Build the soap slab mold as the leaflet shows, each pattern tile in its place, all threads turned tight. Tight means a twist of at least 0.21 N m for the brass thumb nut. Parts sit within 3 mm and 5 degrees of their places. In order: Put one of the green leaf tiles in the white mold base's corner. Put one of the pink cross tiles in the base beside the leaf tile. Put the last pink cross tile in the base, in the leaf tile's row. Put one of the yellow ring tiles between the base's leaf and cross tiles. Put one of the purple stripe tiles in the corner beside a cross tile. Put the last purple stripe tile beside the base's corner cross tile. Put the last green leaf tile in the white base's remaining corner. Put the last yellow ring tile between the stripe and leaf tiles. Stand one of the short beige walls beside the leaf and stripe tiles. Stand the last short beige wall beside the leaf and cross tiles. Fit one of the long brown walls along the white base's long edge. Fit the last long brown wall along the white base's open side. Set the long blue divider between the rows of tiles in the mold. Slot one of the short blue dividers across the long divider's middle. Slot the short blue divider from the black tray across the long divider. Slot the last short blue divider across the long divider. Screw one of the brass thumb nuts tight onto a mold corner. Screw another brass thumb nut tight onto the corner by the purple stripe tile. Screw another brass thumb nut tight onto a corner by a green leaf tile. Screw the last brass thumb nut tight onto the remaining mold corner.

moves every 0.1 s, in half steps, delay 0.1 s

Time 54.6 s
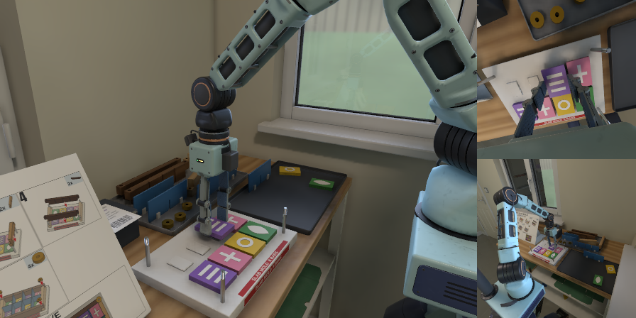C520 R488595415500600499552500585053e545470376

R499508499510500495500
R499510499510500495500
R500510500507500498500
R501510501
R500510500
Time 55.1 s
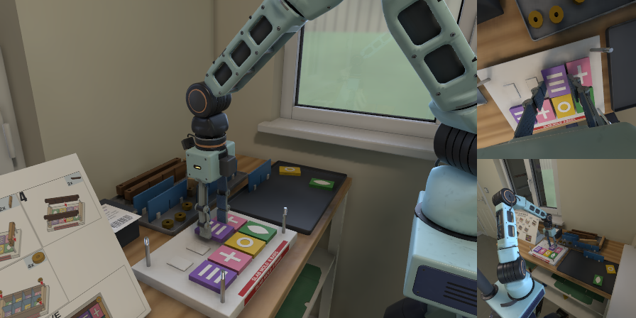C520 R488597415503600505552494585053e543472372

R500508500
R500504500
hold
hold
R500500500500500500510
R501500501500500500509
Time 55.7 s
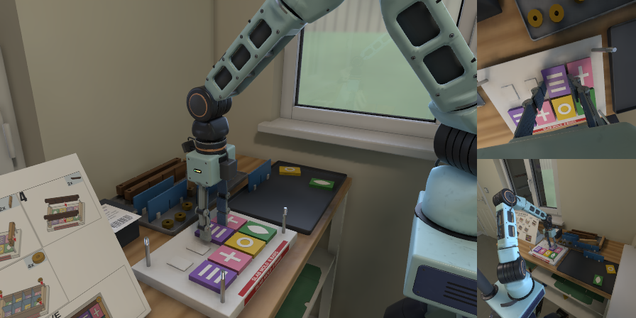C520 R488599414503600506552494585053e542473372

hold
R500500500
hold
hold
R501478501
R506460508
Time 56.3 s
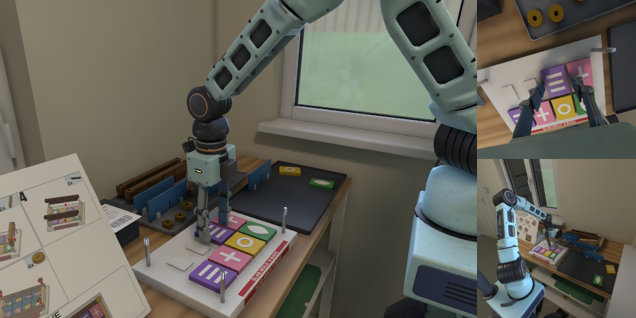C520 R488599415503600505552494585062e542473372

R530464532499498501500
R560482559
R573494577499496499500
R579502582499494499500
R579506582499496501500
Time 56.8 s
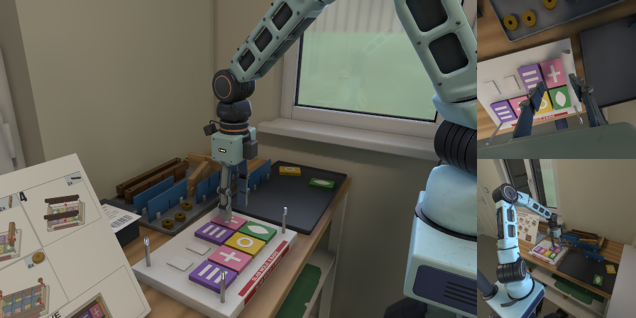C520 R502592428502600504550495587062e550466379

R579506582499496501503e518488543
R581506581500496500503
R578506581500496500500
R581504584500496500500
R581506584500496500500
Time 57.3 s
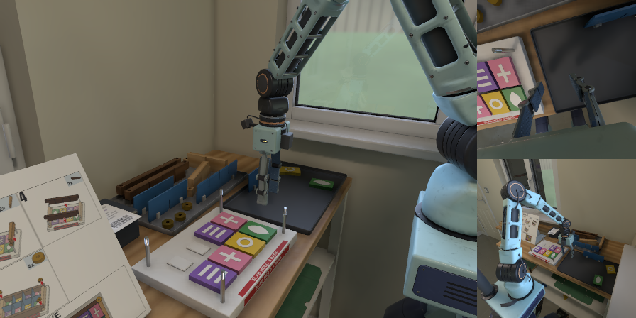C520 R524594451501600503546497589065e555463393

R581506584500496500500
R578506581499496499500
R578506581501496499500
R579506582500496500500e510512555
R579506582500496500500
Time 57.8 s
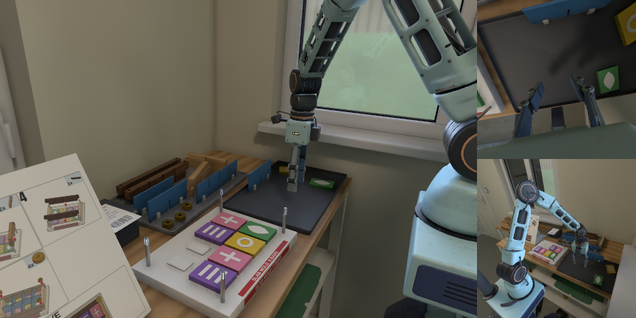C520 R546596473500600502542498591065e560464409

R578506581500496500500
R576504580500496500500
R572504573500496500500
R557504556
R535504536501498499500
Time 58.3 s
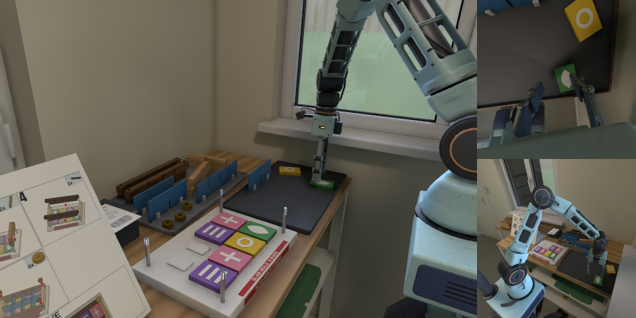C520 R567597494500600500539500592065e565469426

R517502518
hold
hold
hold
hold
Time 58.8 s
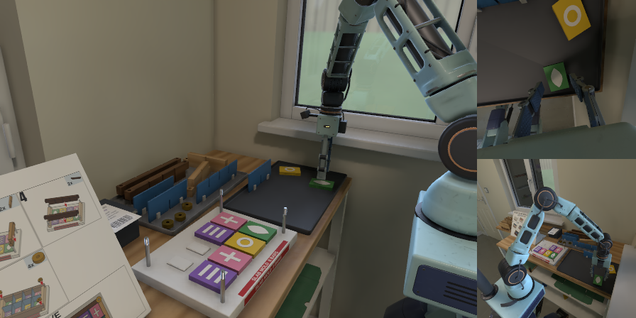C520 R571597497501600501538499592065e567471430

R499518501
R500538503500500503500
R501542501
R501530499500500500500
R499516499
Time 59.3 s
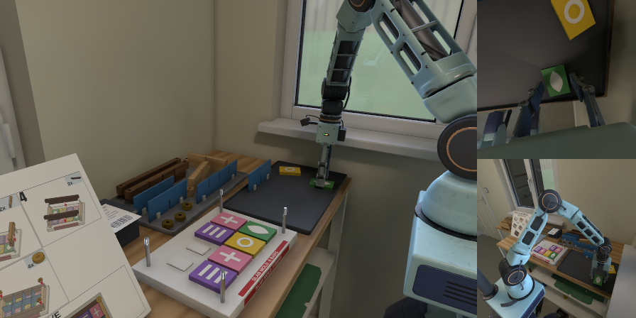C520 R571604498500600501538500592065e566473433

hold
hold
R500500500500500500482
R500500500
hold
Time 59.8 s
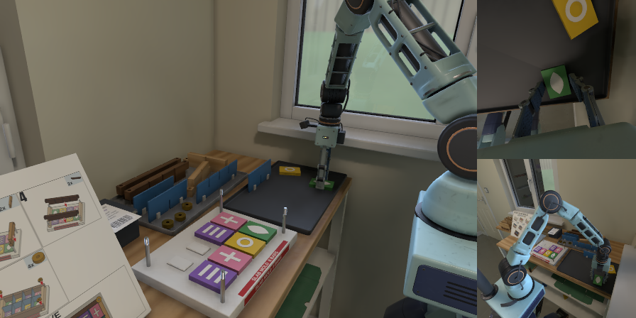C520 R571606498500600501538499593058e566474434

hold
hold
R500500500500500500493
R500500500500500500504
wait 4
R492486490
R480474477500502500500e491482468
R456476450e480476450
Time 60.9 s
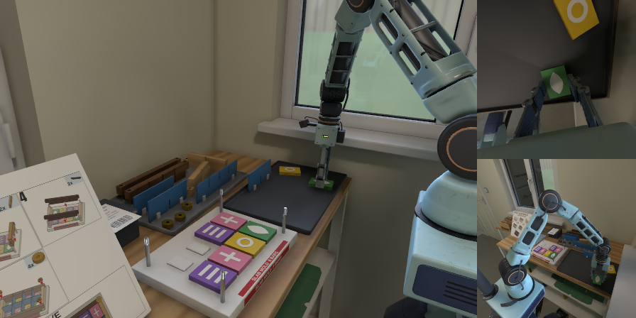C520 R569604496500600501538499592053e566473433

R434486427500502500500e477474439
R422488414500504500500
R420488409
R422488411497504500500
R423488412497504500500
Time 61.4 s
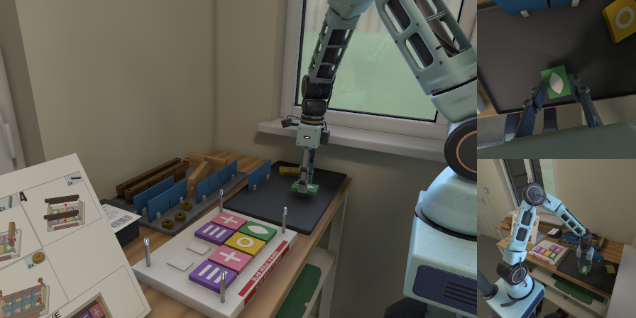C520 R550600475500600502541499591053e561466416

R420488409
R420488409500504500500e487490434
R422490411e485494436
R423490412499504501500e489496444
R422488411
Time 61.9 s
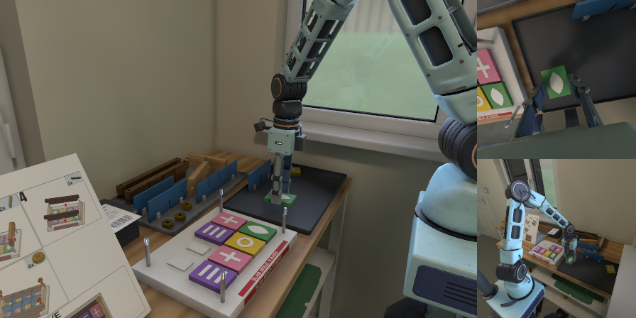C520 R529596451500600502544498590053e557463398

R422488411497502500500
R420488412497504500500
R420488412499504501500
R422488411499504501500
R423488412500504500500e485514448
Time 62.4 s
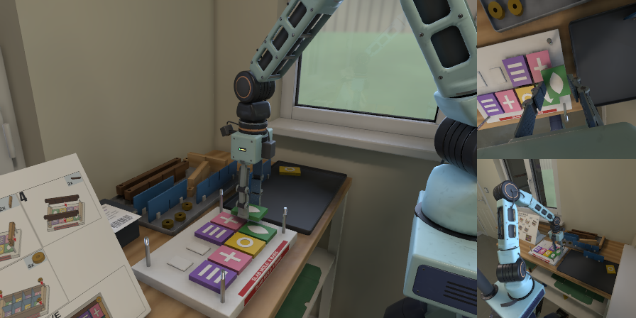C520 R507593427500600501547499588053e554463384

R420488412e480518447
R423488412499502501500
R420488409499504501500
R422490411499504501500
R425500416499504501500
